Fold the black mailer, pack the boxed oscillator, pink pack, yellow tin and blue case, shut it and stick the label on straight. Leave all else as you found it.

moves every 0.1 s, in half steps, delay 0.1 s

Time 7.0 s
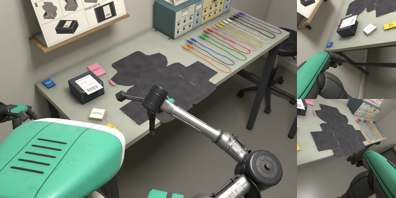C543 R502701438500600499522501597096t515488623i521606624m504606625r487607622l472604602e565681372 L387713440500600500479500402096t515512623i521394624m504394625r487393622l472396602e347729376

hold
B500499501
B502495504
B504489508
B506482512
B507477516
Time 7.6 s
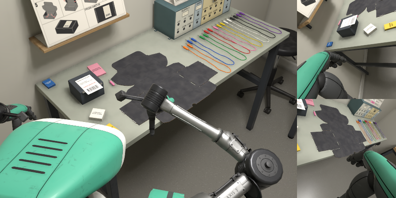C543 R502701439500600499521501598096t515488623i521606624m504606625r487607622l472604602e567681374 L388714440501600500480500402096t515512623i521394624m504394625r487393622l472396602e348729375

L504498499 B509471521
B512466525
B514460529
B515456532
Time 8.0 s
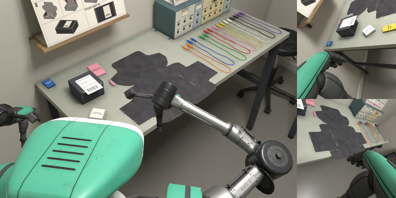C543 R508701443500600499516501599096t515488623i521606624m504606625r487607622l472604602e576681381 L394713437500600500485500401096t515512623i521394624m504394625r487393622l472396602e358729370

B517451535
B519447538
B520443542
B521439545
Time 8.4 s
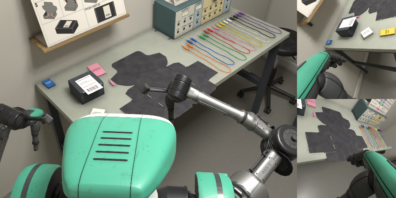C543 R517701451500600499506501600096t515488623i521606624m504606625r487607622l472604602e591681396 L404713434500600500495500400096t515512623i521394624m504394625r487393622l472396602e374729364

B523436547
B525433549
B526431550
B526428552
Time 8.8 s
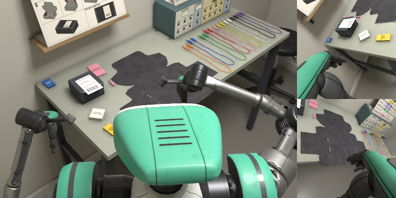C543 R528701462501600499493501600096t515488623i521606624m504606625r487607622l472604602e607681418 L417713431500600500508500400096t515512623i521394624m504394625r487393622l472396602e397729358

B526427553
B527426554
B528426554
B528425555
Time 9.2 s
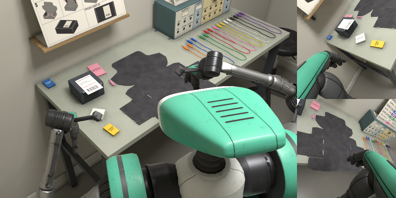C543 R538701478501600499478501598096t515488623i521606624m504606625r487607622l472604602e623681446 L434713431500600500523500403096t515512623i521394624m504394625r487393622l472396602e425729355

B527425555
B527426554
B526428552
B526430551
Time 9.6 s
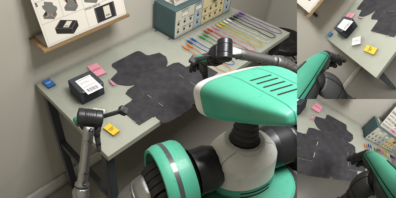C543 R546702495501600499463501593096t515488623i521606624m504606625r487607622l472604602e635681476 L450713432500600500538500407096t515512623i521394624m504394625r487393622l472396602e453729356

B525432550
B524434548
B522437546
B521440543
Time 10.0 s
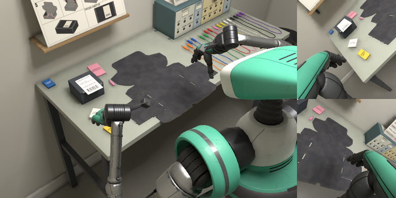C543 R551702512501600499451501587096t515488623i521606624m504606625r487607622l472604602e642681506 L465713436500600500550500414096t515512623i521394624m504394625r487393622l472396602e478729361

B520444541
B518448537
B517453534
B515458531
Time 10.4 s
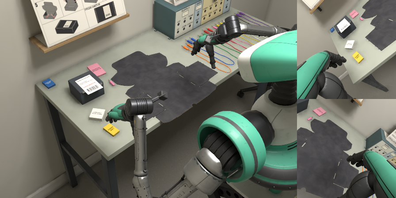C543 R553702526501600499441501581096t515488623i521606624m504606625r487607622l472604602e644681530 L477713441500600500560500420096t515512623i521394624m504394625r487393622l472396602e499729367

B513463527
B510468523
B509473519
B507479515
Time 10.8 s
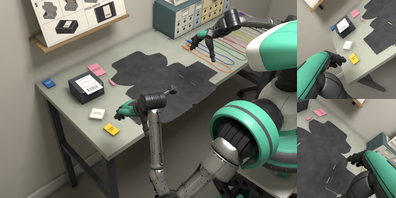C543 R554702536501600499435501576096t515488623i521606624m504606625r487607622l472604602e644681547 L484713445500600500566500425096t515512623i521394624m504394625r487393622l472396602e512729373

B505485511
B503491507
hold
hold
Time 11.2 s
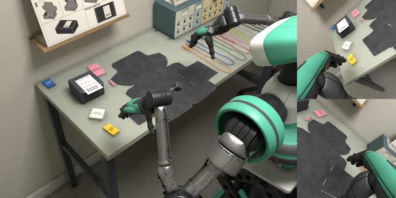C543 R554702540501600499432501573096t515488623i521606624m504606625r487607622l472604602e644681554 L487713447500600500569500427096t515512623i521394624m504394625r487393622l472396602e517729376

hold
hold
hold
hold
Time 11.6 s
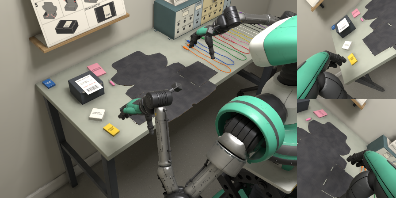C543 R553701539501600500432501573096t515488623i521606624m504606625r487607622l472604602e644681555 L487713446501600500569500427096t515512623i521394624m504394625r487393622l472396602e517729376

Lt509495502i500496498m500499500
Lt540471500i501488494m500489498r500496499l500499499
Lt559440485i504472483m500473493r498485494l497496497
Lt549415465i505464474m500465486r497476489l493488491
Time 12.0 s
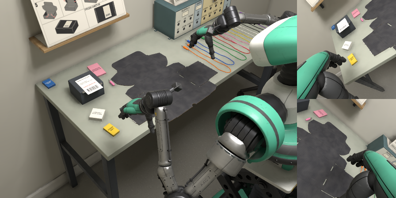C543 R554702540501600500432501573096t515488623i521606624m504606625r487607622l472604602e644681555 L487713446501600500569500427096t528506625i521393624m504391625r487392621l472396602e517729376

Lt507411452i505470476m500470483r496473484l489482485
Lt483438464i503486486r497482487l491484485
Lt483471482i501497496m500491492r498491492l494490488
Lt488492497i500502502m500499500r499496496l498497496
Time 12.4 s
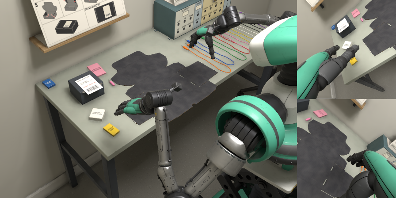C543 R554702540501600500432501573096t515488623i521606624m504606625r487607622l472604602e644681555 L487713446501600500569500427036t569407580i527357598m504354609r484363606l462381590e517729376

Lt494504507i501511510m501534518r500513509l499500500
Lt490511514i502518515m501589509r503560518l503531517
Lt484518516i502527519m501604465r507597489l513572506
Lt478519513i501522514m501571440r507584448l517580471
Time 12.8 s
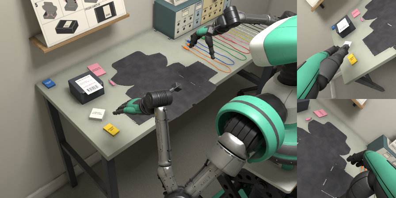C543 R554702540501600500432501573096t515488623i521606624m504606625r487607622l472604602e644681555 L487713446500600500569500427010t555403583i528367607m505389625r483379615l461384593e517729376

Lt482512505r505543440l511553453
Lt489505502i500507503r501508466l506515463
Lt497502500m500500494l503500487
Lt500502500m500500498r500499496l501499495
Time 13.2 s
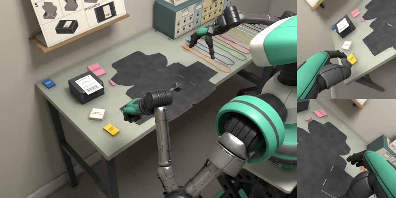C543 R554702539501600500432501573096t515488623i521606624m504606625r487607622l472604602e644681555 L487713446500600500569500427000t533420595i529389621m505460566r490463563l477464561e517729376

Rt509505502i500504498m500501500 Lr500499496l500499496
Rt540529500i501512494m500511498r500505499l500501499 Lr500500498
Rt559560485i504528483m500526493r498515494l497504497 Lr500500499
Rt549585465i505536474m500535486r497524488l493512491
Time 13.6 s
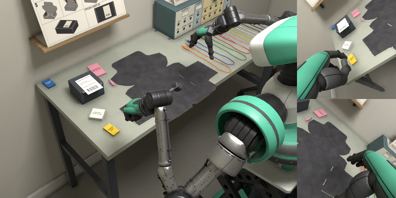C543 R554702540501600500432501573096t528494625i521607624m504609625r487608621l472604602e644681555 L487713446500600500569500427000t533422595i529391621m505460564r490463559l478463555e517729376

Rt507589452i505530476m501531483r496526484l489518485
Rt483562464i503514486l491516485
Rt483529482m500510491l494510488
Rt489508497i500498502m500502499l498503496
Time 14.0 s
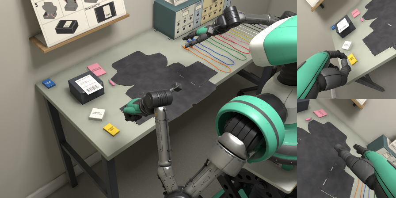C543 R554702540501600500432501573037t569593580i527643598m505647608r484636606l462619590e644681555 L487713446501600500569500427000t533422595i529391621m505460564r490462559l478463555e517729376

Rt496495508i501489510m500472517r500485510l499500500
Rt489489514i502482516m500415514r503438516l503469517
Rt483483515i502473519m501394472r506404484l513428506
Rt475482511i501478514m501422443r506419445l517420471
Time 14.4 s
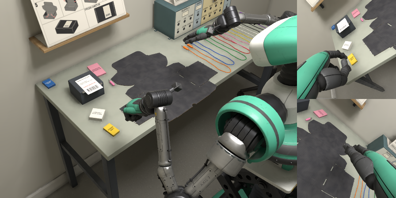C543 R554702540501600500432501573014t556596584i528633607m504617625r484618617l461616593e644681555 L487713446501600500569500427000t533422595i529391621m505460564r490462559l478463555e517729376

Rt482490505r504460440l511447453
Rt491496499i500494503l506485463
Rt499497500m500500493l503500487
Rt500497501m500501495r500500497l501501495
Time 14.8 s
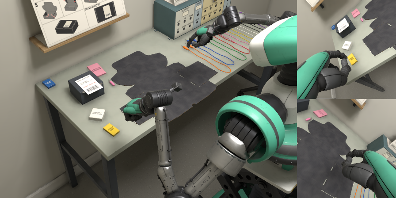C543 R554702540501600500432501573000t533581594i529611621m505539569r490537561l477536561e644681555 L487713446501600500569500427000t533422595i529391621m505460564r490462559l478463555e517729376

R499500498t500497502i500499500l500501496
R498504494496500501500t500498501m500501498
R497508485490498503500t500499500
R494512477481498504500
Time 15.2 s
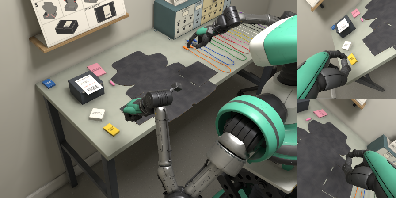C543 R553702539501600499432502573000t533578595i529610621m505540564r490537559l478537555e644681555 L487713446500600500569500427000t533422595i529391621m505460564r490462559l478463555e517729376

R491516467472498506500e507506500
R488520457463500507500e510506500
R487520445457500509500e510510500
R487518435447502509500e510518500
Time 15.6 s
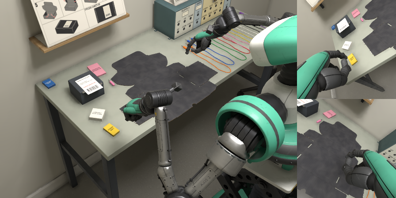C543 R551705532497598481431512571000t533578594i529610621m505540564r490537559l478537555e645682555 L487713446500600500569500427000t533422595i529391621m505460564r490462559l478463555e518729376

R487510428438504510500e512520499
R486500423430508509500e513520498
R486488419421512508500e516522498
R484472420413518506500e518524497
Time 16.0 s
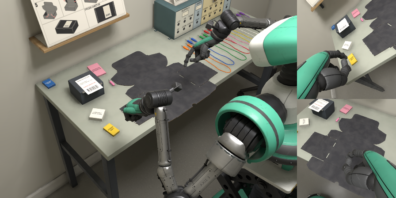C543 R548707516490582444432535564000t533578594i529610621m505540564r490537559l478537555e647686554 L487713446501600500569500427000t533422595i529391621m505460564r490462559l478463555e517729376

R483458429405522505500e519526496
R479440441397526501500e522526496
R476428460389532497500e524528495
R474416484384536490500e525526494
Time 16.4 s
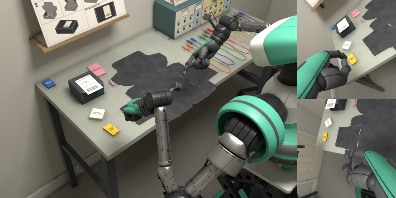C543 R544697500477532408438568540000t533578594i529610621m505540564r490537559l478537555e650691554 L487713446501600500569500427000t533422595i529391621m505460564r490462559l478463555e517729376

R471412511381538485500e524526492
R468414538377540480500e523526491
R466426562372538474500e521528492
R466440579369536469500e519526491
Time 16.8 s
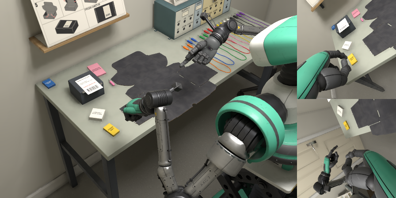C543 R537677501452462421450586489000t533578594i529610621m505540564r490537559l478537555e654696552 L487713446501600500569500427000t533422595i529391621m505460564r490462559l478463555e518729376

R467460591368532465500e514524492
R469478594371526462500e511522492
R471500590372520460500e507522493
R475520582372516460500e503520493
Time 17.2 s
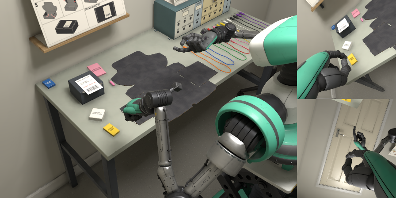C543 R529667521427433487459559430000t533578594i529610621m505540564r490537559l478537555e657700551 L487713446501600500569500427000t533422595i529391621m505460564r490462559l478463555e517729376

R478540572373514458500
R482558560377512456500
R486574545380508454500
R493586527383506454500e501516494
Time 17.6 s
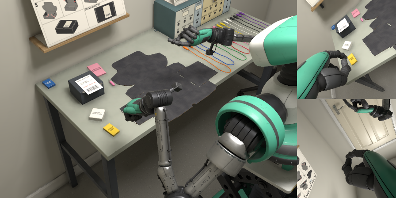C543 R524675538413472540460496409000t533578594i529610621m505540564r490537559l478537555e658703550 L487713446501600500569500427000t533422595i529391621m505460564r490462559l478463555e517729376

R500592510387506453500e501520492
R506594491393504451500e500520493
R512590476398504451500e501514494
R519588464403502452500e501514494
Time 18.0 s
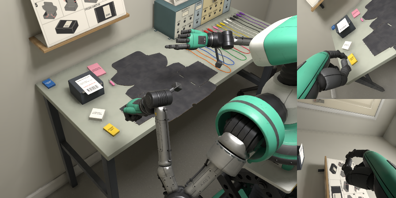C543 R523696541416536540446446435000t533578594i529610621m505540564r490537559l478537555e658706549 L487713446500600500569500427000t533422595i529391621m505460564r490462559l478463555e517729376

R526580461412502450500e504512495
R538580467422504448500e508510494
R549578486436508445500e514506495
R559576509453512445500e519500496
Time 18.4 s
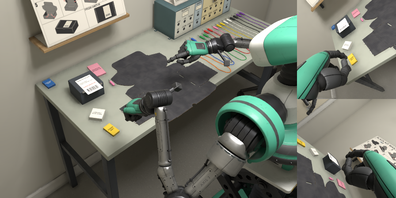C543 R529715533437578504424440475000t533578594i529610621m505540564r490537559l478537555e659709548 L487713446501600500569500427000t533422595i529391621m505460564r490462559l478463555e517729376

R563568529471510450500e522498496
R564558540485508456500e522496496
R561548543495508462500e519494496
R554540540498506467500e518494497
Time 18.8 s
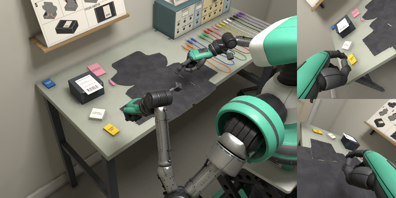C543 R543730536466593486406465493000t533578594i529610621m505540564r490537559l478537555e664709547 L487713446501600500569500427000t533422595i529391621m505460564r490462559l478463555e517729376

R546530533498504474500e513494498
R539522526499502481500e513496498
R529514519499502486500e509496499
R517508510500502490500e503498500
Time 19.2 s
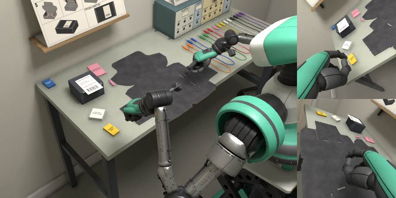C543 R553737543484598485401483497000t533578594i529610621m505540564r490537559l478537555e667708546 L487713446501600500569500427000t533422595i529391621m505460564r490462559l478463555e517729376

hold
R503500500
hold
hold
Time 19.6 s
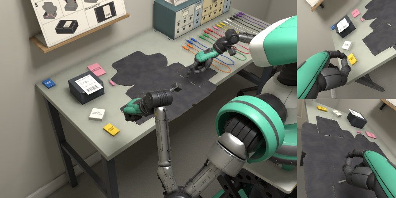C543 R556738544488598485401488498000t533578594i529610621m505540564r490537559l478537555e668707546 L487713446501600500569500427000t533422595i529391621m505460564r490462559l478463555e517729376

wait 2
L500500507500502500500
L503500518502508499500
L505500534504516499500
L508502549504522499500
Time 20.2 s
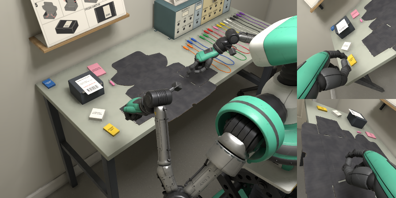C543 R556738544488598485401488497000t533578594i529610621m505540564r490537559l478537555e668707546 L487713448501600500567500426000t533422595i529391621m505460564r490462559l478463555e517729377

L513502565504528499500
L518504576507534500500
L522506585509538499500e477486526
R500500500 L530508592510542497500e473480527
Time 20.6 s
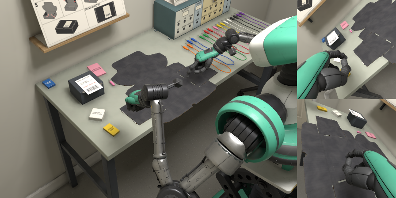C543 R556738544488598485401488497000t533578594i529610621m505540564r490537559l478537555e668707546 L489714460501600503552502415000t533422595i529391621m505460564r490462559l478463555e512727381

L534510594510542497500e471476528
L537516595509542496500e471476531
L538518593509540496500e471472531
L537524589508538497500e471468528
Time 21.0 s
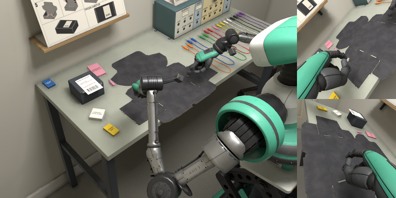C543 R556738544488598485401488497000t533578594i529610621m505540564r490537559l478537555e668707546 L496716479505600507525506403000t533422595i529391621m505460564r490462559l478463555e506722387

L534530581508534497500e473466524
L527534572508530497500e475464520
L520538562508524497500e477464516
L512540553506520498500e479464512
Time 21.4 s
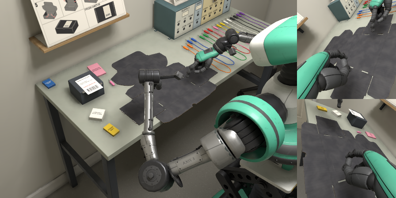C543 R556738544488598485401488498000t533578594i529610621m505540564r490537559l478537555e668707546 L503722496509599509501509400000t533422595i529391621m505460564r490462559l478463555e500715393

L503542545506516498500e481464511
L493542535504510499500e483464507
L487540527503506500500e486466505
L482536520e490470503
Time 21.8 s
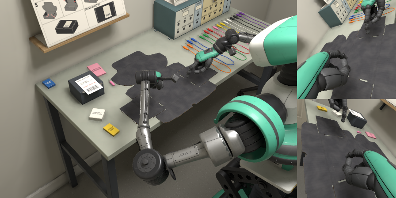C543 R556738544488598485401488497000t533578594i529610621m505540564r490537559l478537555e668707546 L504730506511599511490512401000t533422595i529391621m505460564r490462559l478463555e496708396

L481530514503502500500e491476501
L481526509503500500500e494480499
L484520505e496484498
L488512504501498502500e497488500
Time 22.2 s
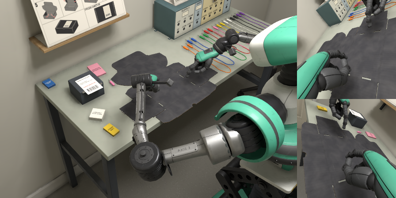C543 R556738544488598485401488497000t533578594i529610621m505540564r490537559l478537555e668707546 L500737510511599512488513402000t533422595i529391621m505460564r490462559l478463555e494703397

hold
hold
L500498500
hold
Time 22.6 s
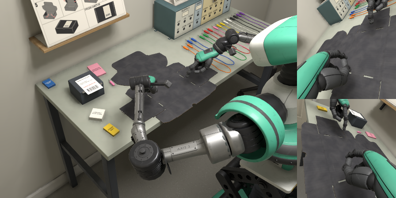C543 R556738544488598485401488497000t533578594i529610621m505540564r490537559l478537555e668707546 L498738510510599512488513402000t533422595i529391621m505460564r490462559l478463555e494701397

hold
R499536498 L500536500
R499570498 L501570502
R498578497 L501578502
R499556498 L501556502
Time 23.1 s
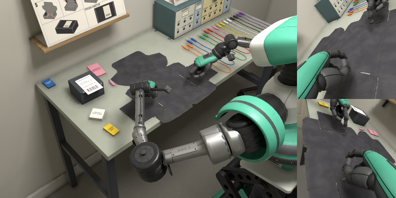C543 R556747544488598485401488498000t533578594i529610621m505540564r490537559l478537555e668709545 L498747510510599512488513402000t533422595i529391621m505460564r490462559l478463555e495703397

R503540500 L499540496
R508532501 L499532491
R507520500 L498518494
hold
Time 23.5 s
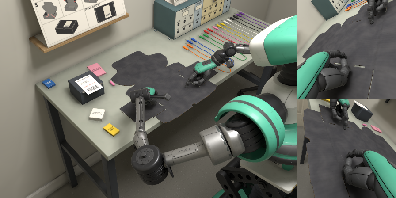C543 R556755544488598485401487498000t533578594i529611621m505540564r490537559l478537555e669712543 L498754510510599513488514402000t533422595i529388620m505460564r490462559l478463555e496706397

Li499502501
hold
Ri500496502 Li499503502
R500508500500498497500 L502510499
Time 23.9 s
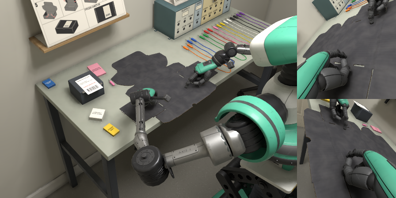C543 R556755544487598485401486498000t533578594i529612620m505540564r490537559l478537555e669712543 L498755510510599514489515402000t533422595i529387620m505460564r490462559l478463555e496707396

R500512500i500495502 L502512499i499505502
R503514498 L504514495i499505502
R509514491i499494502 L509514491i499506502
R519512481 L519512481i499508503
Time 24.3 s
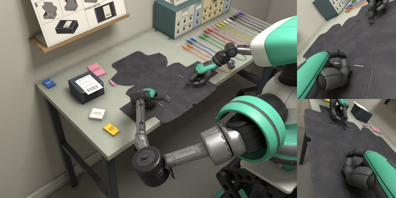C543 R557755544486598486401485497000t533578594i529613620m505540564r490537559l478537555e670712543 L498755509510598515489516402000t533422595i528386620m505460564r490462559l478463555e496707396

R530510470i500492503 L532510469
R541508461 L543508457i501509504
R549506455i501490504 L550508449i502510504
R549506455i501489504 L550508449i502511504
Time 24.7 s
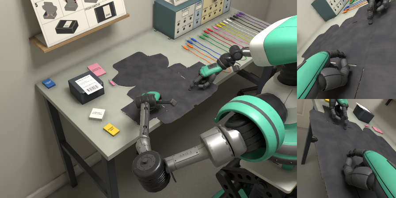C543 R562756538486598486401485498000t533578594i529615619m505540564r490537559l478537555e675709542 L504755503510598515489516402000t533422595i528385619m505460564r490462559l478463555e497705390

R545506457i500489504 L546508452494502499500i501512505
R537506466i500488504 L538508460i500513505
R528508474i499488504 L528508470i500514505
R518508484i499488504 L519508481i500512504
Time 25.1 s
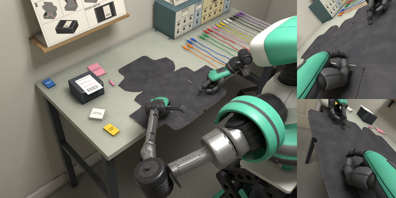C543 R570755531486598486401486497000t533578594i530613620m505540564r490537559l478537555e683703540 L512755495510598515489516402000t533422595i529387620m505460564r490462559l478463555e498702382

Ri499488505 Li500512504
Ri499487505 Li499512504
Ri499486505 Li499513504
hold
hold
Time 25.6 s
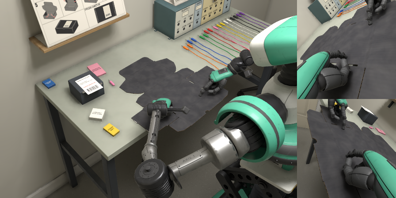C543 R571755530486598486401485497000t533578594i529612621m505540564r490537559l478537555e685701539 L514755494510598515489516402000t533422595i529389621m505460564r490462559l478463555e499702380

Ri498486504 Li499513504
R506512498 L501512494i499514504
Ri498485504
R508512494 L504512492i498514504
R511512492i498484505 L507512490i498515504
R513512491 L508512487
R515512489i499483505 L507512485
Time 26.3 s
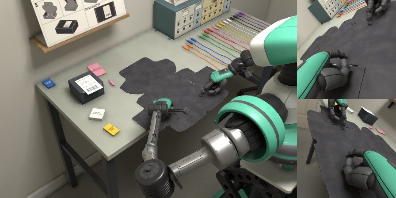C543 R572755529485598486401485497000t533578594i528612620m505540564r490537559l478537555e685701539 L515755493510598515489516402000t533422595i529389621m505460564r490462559l478463555e499701379

R513512488 L507512485
R512510489i499482505 L506512488
R510510493i499481505 L505512489i498515504
hold
